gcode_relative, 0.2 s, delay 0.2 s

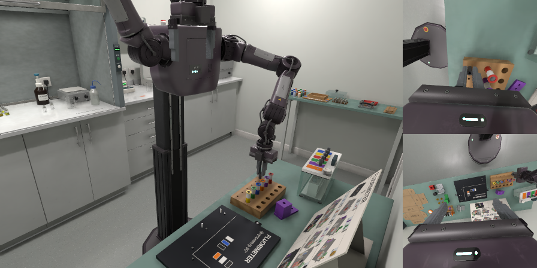R 392 -267 586, 0 0 -100, 0 100 0, 110. L 393 137 65, -1 1 -100, 100 9 -1, 12. Base. Camera 904 -712 639, -68 63 -38, 68 74 2

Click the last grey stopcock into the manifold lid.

T2 G91 G1 X6.1 Y2.5 Z35.5 A0.0 B0.0 C0.0 S6.8
